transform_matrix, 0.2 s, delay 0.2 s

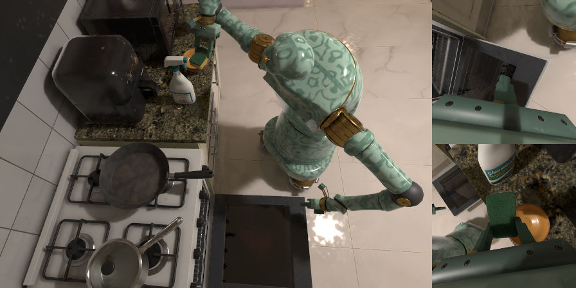R 431 -330 942, 35 18 -92, 53 -85 3, 46. L 301 329 363, 40 -48 -78, -72 36 -59, 0. Camera 757 436 1715, -17 -43 -89, -85 52 -8
right matrix: 0.776 0.527 0.346 0.431 0.496 -0.849 0.180 -0.330 0.389 0.032 -0.921 0.942; gripper: 0.046
left matrix: -0.568 -0.719 0.401 0.301 -0.799 0.364 -0.478 0.329 0.198 -0.592 -0.781 0.363; gripper: 0.000

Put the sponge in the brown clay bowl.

right matrix: 0.814 0.436 0.385 0.430 0.395 -0.900 0.183 -0.374 0.427 0.003 -0.904 0.924; gripper: 0.043
left matrix: -0.572 -0.652 0.498 0.240 -0.820 0.424 -0.386 0.389 0.041 -0.629 -0.776 0.305
